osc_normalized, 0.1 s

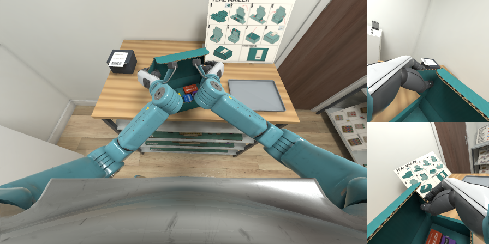R 593 -85 160, 81 42 -42, 46 -89 0, 2, tips 17 40 124, 21 59 127, 4 55 125. L 561 113 160, 89 -17 -42, -19 -98 0, 2, tips 15 -45 122, 21 -57 126, 4 -66 124. Base. Head 0 62. Camera 132 0 526, 47 0 -88, 0 -100 0

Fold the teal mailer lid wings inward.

[-0.012, -0.008, -0.001, 0.000, 0.001, -0.028, 1.00, 0.000, 0.000, 0.000, 0.000, 0.000, 0.000, 0.000, 0.000, 0.000, 0.014, -0.009, 0.000, 0.000, 0.000, -0.042, 1.00, 0.000, 0.000, 0.000, 0.000, 0.000, 0.000, 0.000, 0.000, 0.000, 0.000, 0.000, 0.000, 0.000, 0.000]
